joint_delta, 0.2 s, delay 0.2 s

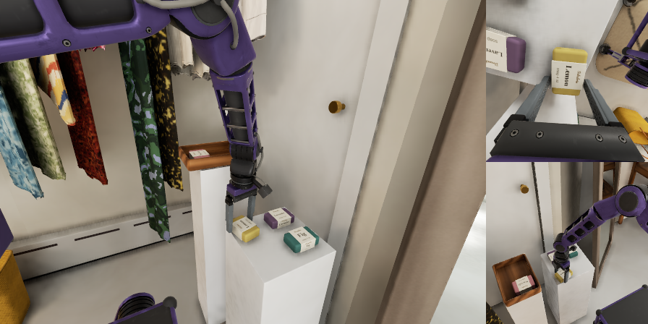R joints -9 68 24 83 -34 35 -55, 522 247 656, -1 6 -100, -98 -21 0, 67. Torso joints 78. Camera 280 -227 1070, 43 82 -38, 89 -45 3

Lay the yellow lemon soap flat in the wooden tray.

R500497500502501500500478
